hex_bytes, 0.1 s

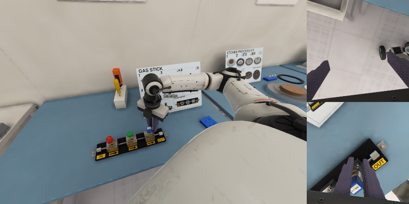R -3 446 306, 0 100 1, 83 0 -55, 19. L -547 156 -220, 0 100 0, 75 0 66, 128. Base. Head -41 41. Camera 1366, 0 66 75, 100 0 0

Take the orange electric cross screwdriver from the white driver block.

80D8017907FF8A1801DA4800800800800800800000800800800800800
